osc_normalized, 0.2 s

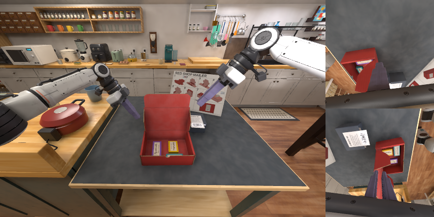R 558 -164 278, 11 52 -85, -95 32 7, 12. L 604 134 163, 0 -47 -88, 100 -1 0, 0. Base. Head 0 34. Camera 158 0 518, 83 0 -56, 0 -100 0

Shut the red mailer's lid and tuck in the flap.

[0.004, 0.053, 0.101, -0.015, 0.084, -0.216, 1.00, 0.002, -0.001, 0.005, 0.011, 0.005, -0.003, 1.00, 0.000, 0.000, 0.000, 0.000, 0.000]
